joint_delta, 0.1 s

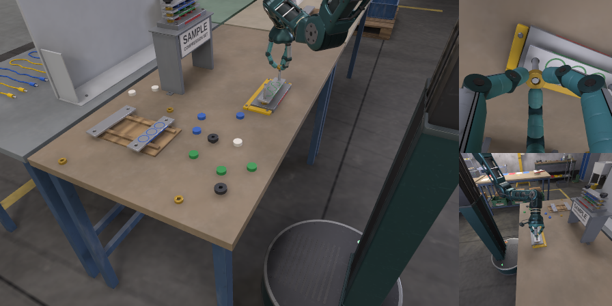R joints 40 22 76 -35 -77 -119, 391 -344 904, 0 0 -100, 17 99 0, 19, tips 0 -18 153, 16 9 152, -16 9 153. Torso joints 804. Base. Camera 45 763 1442, 35 -68 -65, -90 -45 -2

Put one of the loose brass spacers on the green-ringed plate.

R500503436490550537485t500506498i494496497m506496497 B500500500
